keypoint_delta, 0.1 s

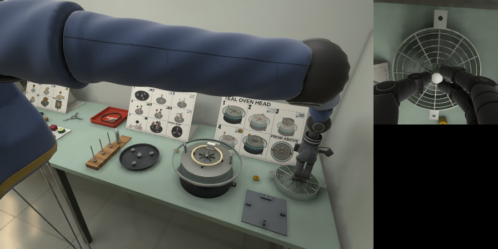R 484 662 661, -1 100 0, -37 0 -93, 11, tips 0 -19 176, 15 15 177, -15 14 178. Base. Camera 725, 0 53 85, 100 0 0

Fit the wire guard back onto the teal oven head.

R500489500496499491504499511t500516494i500488495m500488496 B500500500
